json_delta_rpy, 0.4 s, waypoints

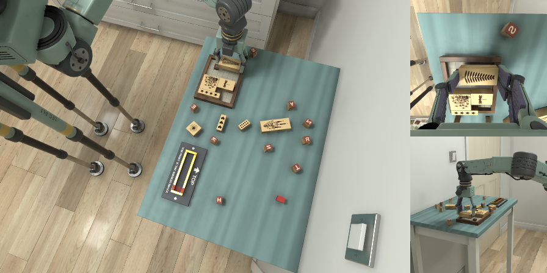R 704 52 55, 0 0 -100, 94 -33 0, 74. Base. Camera 656 -459 832, -5 30 -95, 100 -1 -6

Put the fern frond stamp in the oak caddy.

{"arm": {"position": {"x": 0.7, "y": 0.8, "z": -3.4}, "grip": 0.55}}
